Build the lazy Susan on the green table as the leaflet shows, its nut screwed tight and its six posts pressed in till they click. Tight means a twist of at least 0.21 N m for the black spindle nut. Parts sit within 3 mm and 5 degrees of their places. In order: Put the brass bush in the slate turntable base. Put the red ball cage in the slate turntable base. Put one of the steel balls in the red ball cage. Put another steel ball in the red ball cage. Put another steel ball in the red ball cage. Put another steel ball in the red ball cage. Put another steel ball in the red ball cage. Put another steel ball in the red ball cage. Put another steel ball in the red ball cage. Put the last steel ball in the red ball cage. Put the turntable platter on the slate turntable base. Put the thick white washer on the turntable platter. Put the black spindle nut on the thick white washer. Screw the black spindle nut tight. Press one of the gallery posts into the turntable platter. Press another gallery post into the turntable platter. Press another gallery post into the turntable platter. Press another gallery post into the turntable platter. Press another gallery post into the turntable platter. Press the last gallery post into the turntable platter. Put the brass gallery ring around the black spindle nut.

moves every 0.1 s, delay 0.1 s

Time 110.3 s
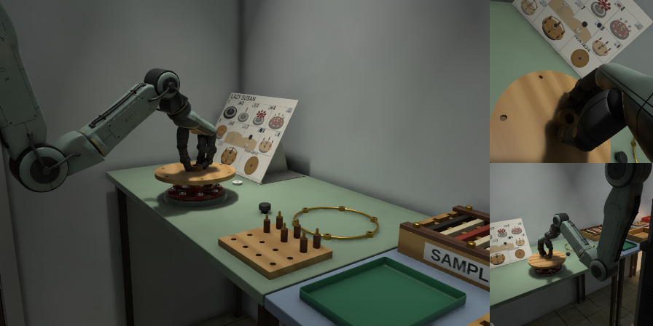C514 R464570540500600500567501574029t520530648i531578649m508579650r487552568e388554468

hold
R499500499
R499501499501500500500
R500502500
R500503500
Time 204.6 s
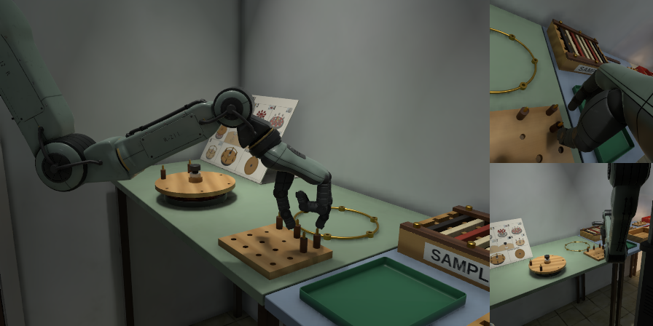C514 R527575442506600499599494488020t519528649i520583651m508552589r487548579e412547450

R500520500t500505500i500493500
R499520500t500504500i501493500
R500514500500501500500t500504500i501493500
R500507500t500504500i501493500
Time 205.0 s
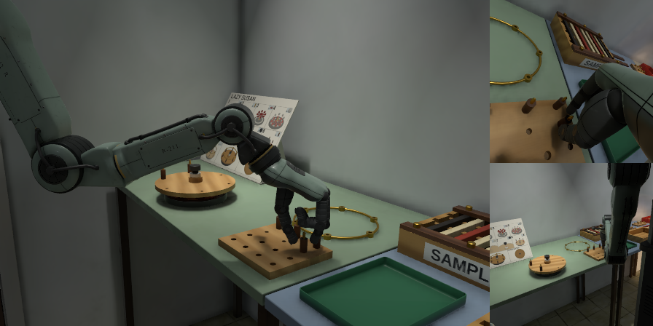C514 R527583442506600499599494488009t520534649i521574651m508552589r487548579e410548450

R500503500500500500500t500504500i501493500
Rt500505500i501493500
Rt500502500i500497499
Rt500504498i501493497m500500499
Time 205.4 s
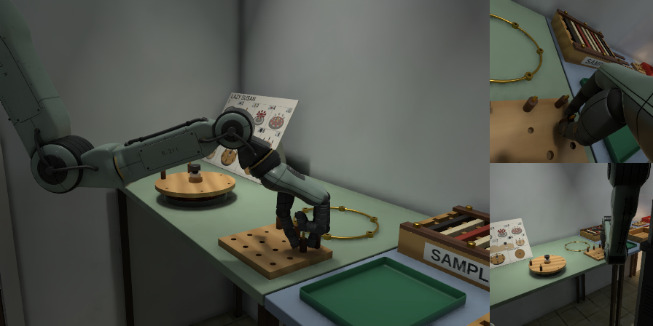C514 R527585442506600499599494488003t520538649i522568652m508552590r487548579e410548450

Rt501509497i502489496m500500497r500500497
Rt501514496i502486495m500500496r500500496
Rm500500496
Rm500500496r500500497
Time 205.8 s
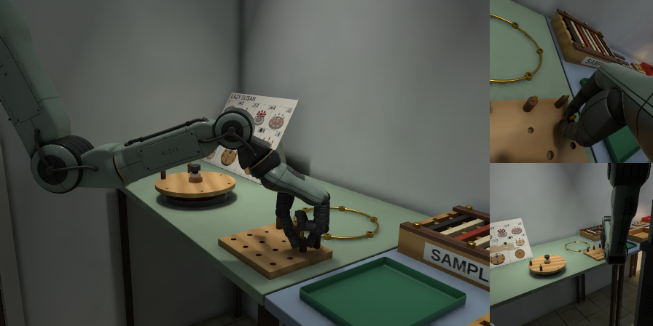C514 R527585442506600499599494488002t519538648i522567650m508552585r487549576e410548450

R500498500m500500496r500500497
R500493500m501500496r500500497
R499487501t502513496m501500496r500501497
R492482508
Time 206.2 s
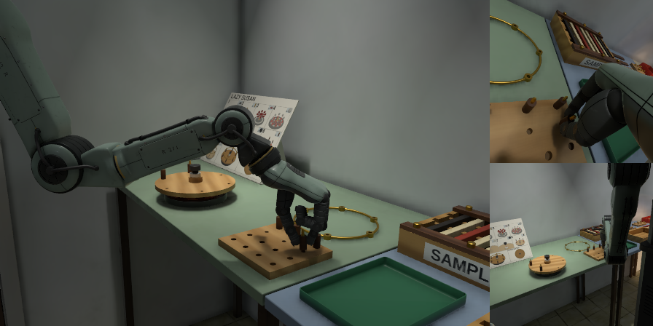C514 R527582442506600499599494488002t519538648i522567650m508552580r487549572e410548450

R484479516m500500496r500501497
R474483525500499500500
R467489532500498500500m500501498r500501497
R463494535500497501500
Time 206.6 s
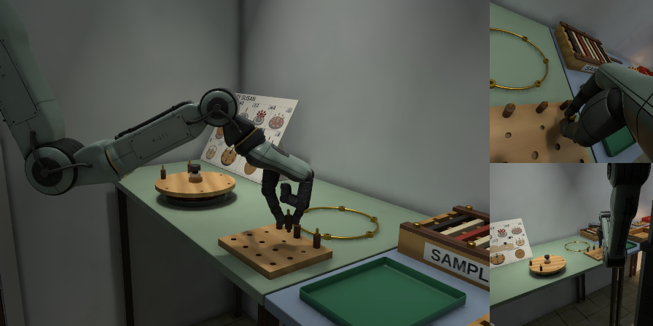C514 R519575451507600499599493489002t519539648i522567650m509552577r487550569e406550453

R463496536500496501500
R463496536500496501500
R463496536500496501500
R463496536501496501500
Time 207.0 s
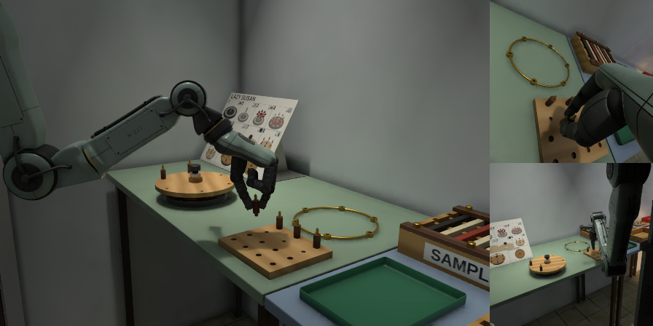C514 R501572468507600499600493495002t519539648i522567650m509553576r487551568e390554457

R462496536501495501500
R462496536501495501500
R463496536500496501500
R463496536500496501500
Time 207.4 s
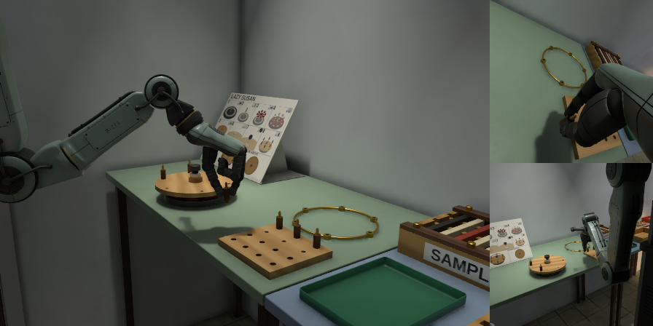C514 R486570482507600500600493500002t519539648i522567650m509553576r487551568e381556457

R463496537501495501500
R463497536501495501500t503513497m500501499r500501500
R463496536501496501500
R463496536500496501500
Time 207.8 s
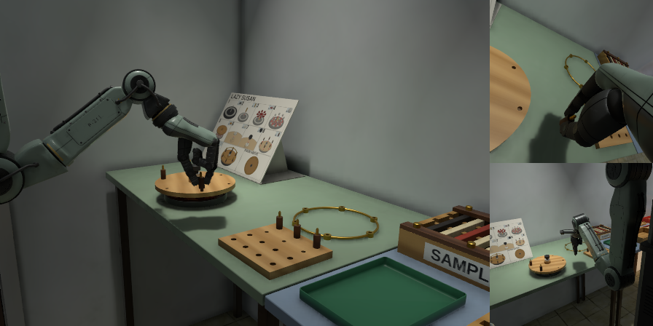C514 R468568501507600500599493507003t519538649i522567650m509554576r487551568e371556454

R463496536500496501500
R463498537501496501500
R463500536
R469506529500498502500
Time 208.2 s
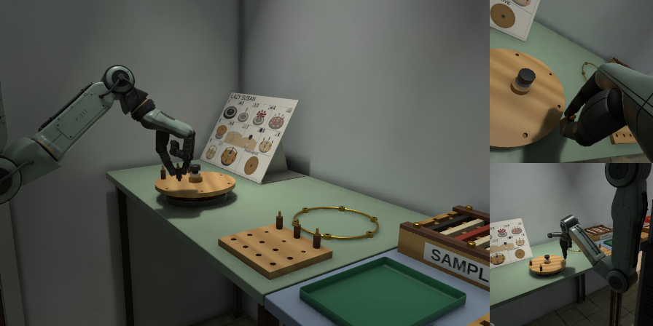C514 R454567515507600500599493512003t519539649i522567650m509554576r487552568e370556453

R478513522
R488516512
R496514504
R499509501
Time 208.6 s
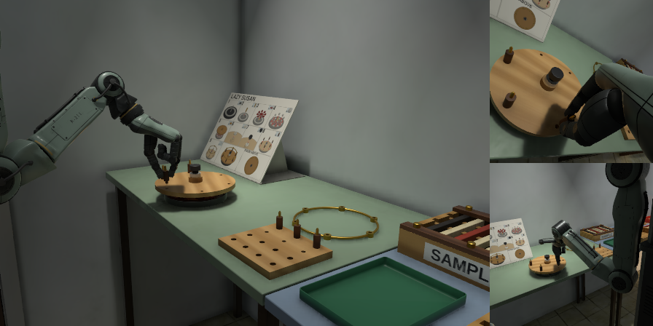C514 R446573522506600500599494513003t519539649i522567650m509554576r487552568e369556451

R500503500501500500500
hold
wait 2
R500501500
R501503500
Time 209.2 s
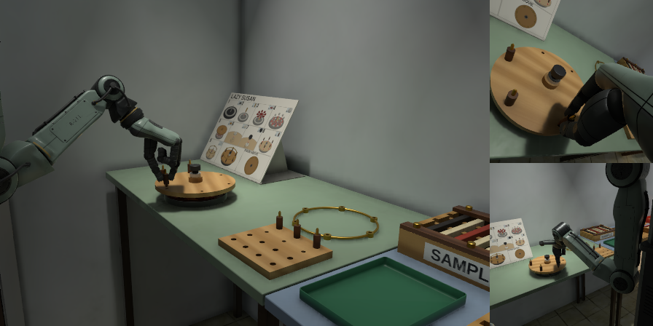C514 R446573522506600501599494513003t519539649i522567650m509554576r487552568e369556451

R501503500
R500503500
hold
R500502500
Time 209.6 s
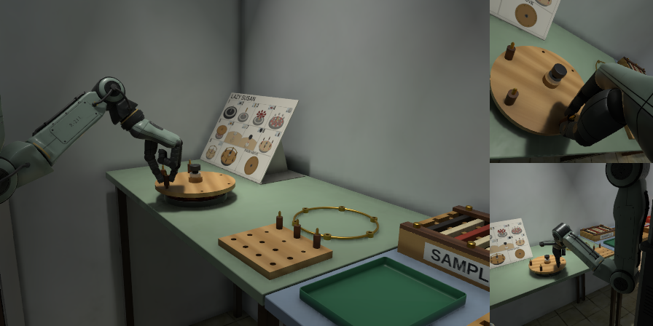C514 R446575522506600501599494513003t519539649i522567650m509554576r487552568e368556450

R500502500
R500502500
R500503500
R500504500
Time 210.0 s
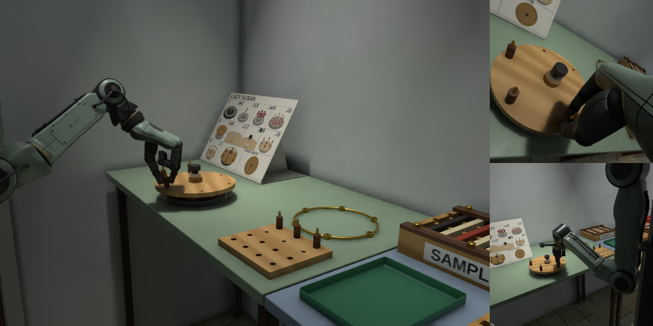C514 R446576523506600501599494513003t519539649i522567650m509554576r487552568e368556450

R500504500
R500503500
hold
hold
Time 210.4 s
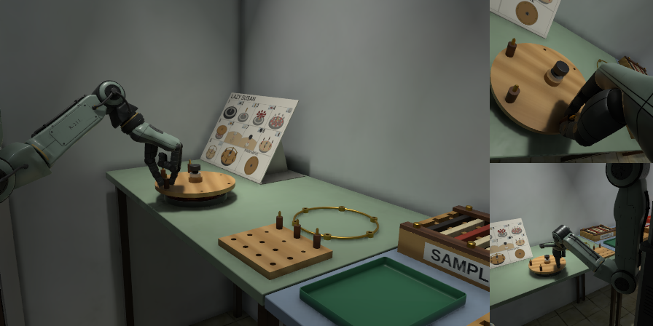C514 R446577523506600501599494513003t519539649i522567650m509554576r487552568e368556449

R500502499
Rt502510497i501491497
Rt501503499i501497499
R500501500t500499500i500501500
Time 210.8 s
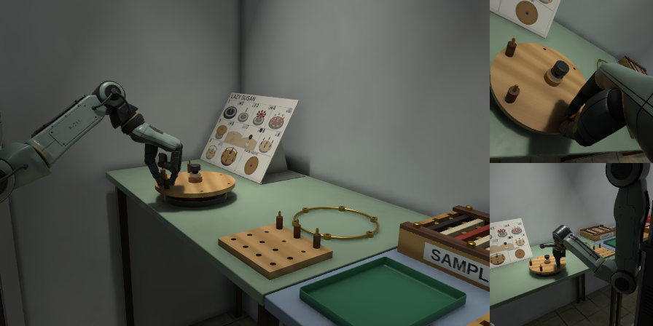C514 R446577522506600501599494513003t520539648i522567650m509554576r487552568e368556449

hold
R500500500t500499500
R500494500t500499500i500501500
R501487498t500497500i499503500
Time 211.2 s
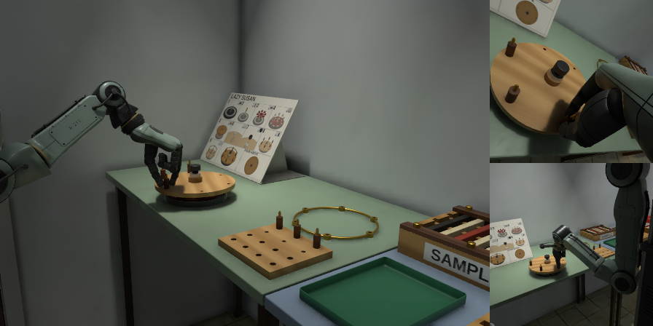C514 R446577522506600501599494513005t519537649i522569651m509554576r487552568e368556449

R510483490t501493500i499509499m500498503r500499503
R520483480t500492500i498512499m500499505r500497507
R528488472t500490500i498513500m499499509r500497508
R533494466t500494500i499508500m499500508r500499507
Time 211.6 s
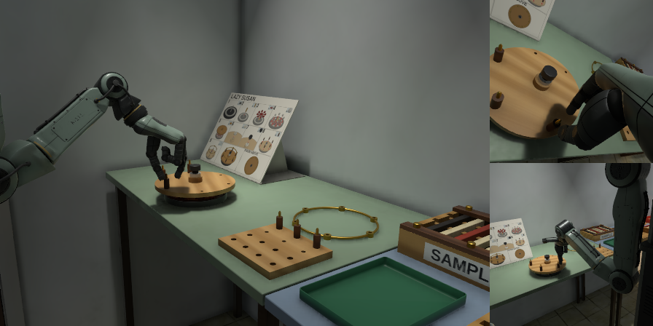C514 R452570516506600501599494513017t519529649i520579650m509553580r487549573e369556452

R536498464t500498500r500500505
R537500464t500501500m500500503
R539500465t500502500m500500503r500500502
R541500466t500502500
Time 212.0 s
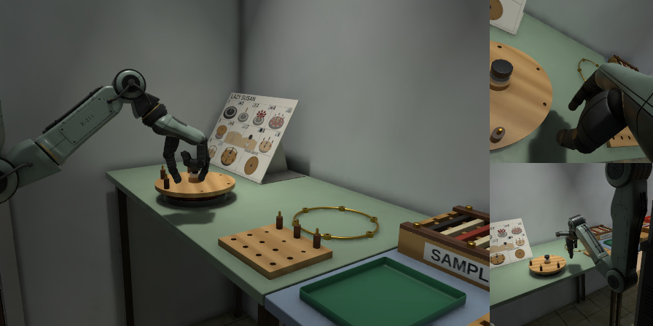C514 R466569502505600501599495513024t519526649i520585650m508552586r487549579e370556454

R542500469m500500502
R544500471
R546500474499501499500
R547500476
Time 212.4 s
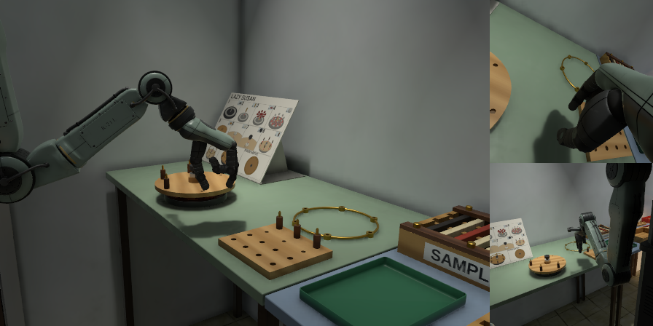C514 R487569486505600501599495513022t520527649i520585650m508552589r487549580e384555458

R548500478
R548501479
R545505481
R540509484500501499500
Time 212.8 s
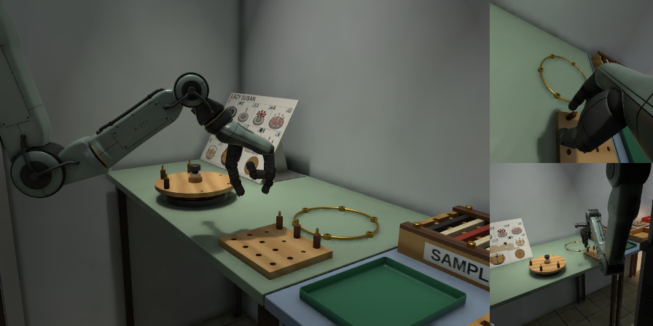C514 R505569477505600501599495513022t520527649i520585650m508552589r487549580e397553458

R527511490
R514512495
R505508499
R500503501
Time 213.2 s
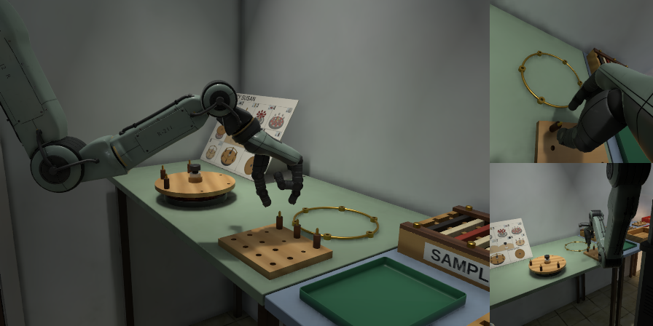C514 R518574472505600501599495512022t520528649i520585650m508552589r487549580e406550457

hold
hold
R500508500t500501500
R500516500t500505500i500496500
